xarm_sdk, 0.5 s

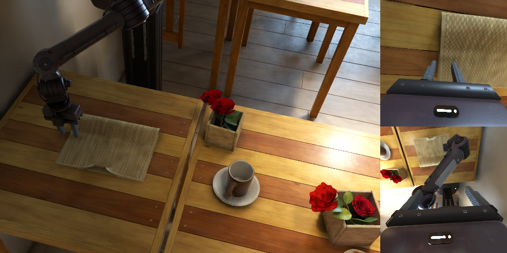R 441 22 1318, 0 0 -100, 0 -100 0, 110. L 576 -35 828, 0 7 -100, -3 100 7, 38. Camera 1345 498 1892, -65 -11 -76, -23 97 6
right.set_servo_cartesian([441.2, 21.9, 1317.7, 179.9, 0.1, 0.0])
right.set_gripper_position(850)
left.set_servo_cartesian([576.3, -34.7, 828.2, 176.1, 0.0, -178.2])
left.set_gripper_position(294)

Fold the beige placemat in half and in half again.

right.set_servo_cartesian([441.2, 22.0, 1317.7, 179.8, 0.1, 0.0])
left.set_servo_cartesian([575.7, -32.8, 828.4, 176.1, 0.1, -178.1])
